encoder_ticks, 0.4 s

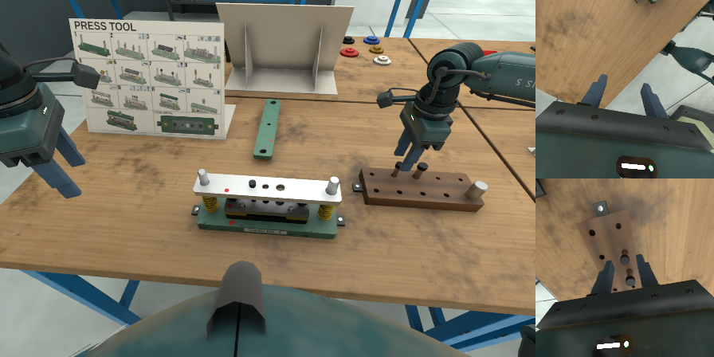R joints 99 58 -108 90 -85 79 -49, 492 -348 935, 0 0 -100, 99 -17 0, 39. L joints 117 62 -107 116 -76 91 -22, 398 271 1042, 0 0 -100, -96 -28 0, 60. Torso joints 398. Base. Head -5 48. Camera 108 -7 1324, 67 -6 -74, -9 -100 0
3178,2710,814,3075,1080,2952,1486,39,3375,2757,832,3365,1180,3083,1800,60,398,0,0,2048,1991,2593

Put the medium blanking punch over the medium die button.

3161,2708,811,3072,1073,2935,1487,39,3375,2757,832,3365,1180,3082,1800,60,398,0,0,2048,1991,2593
